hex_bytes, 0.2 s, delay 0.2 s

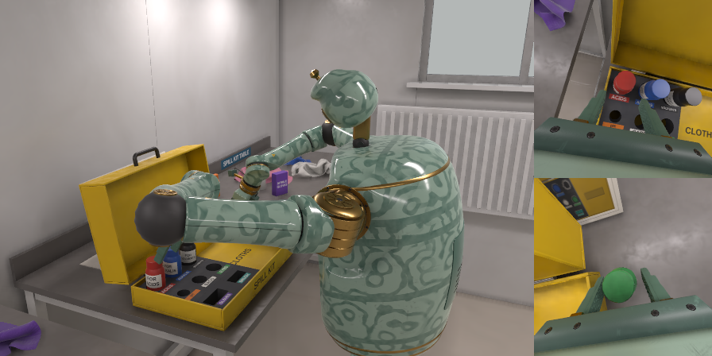R -115 606 1498, -39 90 17, 42 1 91, 61. L -250 514 1043, -46 87 20, 40 0 92, 58. Base. Camera 667, 0 30 96, 100 1 0

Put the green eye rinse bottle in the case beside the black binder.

800800800800800800C57800800800800800800788800800800
